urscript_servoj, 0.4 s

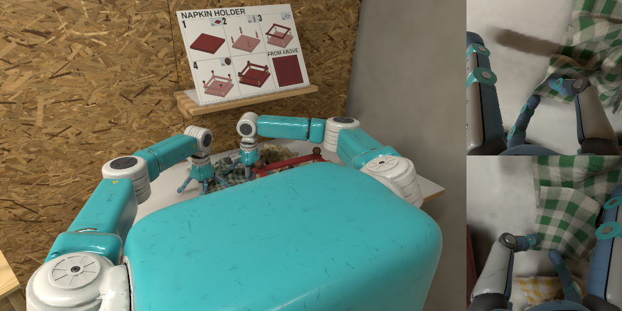R joints 75 46 -65 81 81 -89 83, 550 -228 13, 4 -1 -100, 82 -57 4, 21, tips 0 -16 122, 94 0 111, 0 18 123, -96 0 109. L joints 92 5 -75 44 -93 83 28, 540 -52 12, 5 -3 -100, 87 -48 6, 21, tips 0 18 123, 90 0 114, 0 -17 122, -96 0 109. Torso joints 376. Base. Camera -248 178 603, 80 -35 -49, -42 -91 -4
servoj([1.3046, 0.8098, -1.1347, 1.4100, 1.4119, -1.5509, 1.4482]) # right
rq_move(213) # right
set_thumb([0.000, -0.016, 0.122]) # right
set_index([0.094, 0.000, 0.111]) # right
set_middle([0.000, 0.018, 0.123]) # right
set_ring([-0.096, 0.000, 0.109]) # right
servoj([1.6123, 0.0819, -1.3093, 0.7719, -1.6258, 1.4454, 0.4922]) # left
rq_move(212) # left
set_thumb([0.000, 0.018, 0.123]) # left
set_index([0.090, 0.000, 0.114]) # left
set_middle([0.000, -0.017, 0.122]) # left
set_ring([-0.096, 0.000, 0.109]) # left
set_torso([0.376])
set_base([0.000, 0.000, 0.0000])

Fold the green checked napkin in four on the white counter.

servoj([1.3007, 0.8094, -1.1382, 1.4092, 1.4072, -1.5468, 1.4478]) # right
rq_move(233) # right
set_thumb([0.000, -0.010, 0.123]) # right
set_index([0.096, 0.000, 0.108]) # right
set_middle([0.000, 0.012, 0.123]) # right
servoj([1.6090, 0.0775, -1.3113, 0.7636, -1.6271, 1.4413, 0.4883]) # left
rq_move(236) # left
set_thumb([0.000, 0.010, 0.123]) # left
set_index([0.096, 0.000, 0.108]) # left
set_middle([0.000, -0.011, 0.123]) # left
set_base([0.000, 0.000, 0.0001])
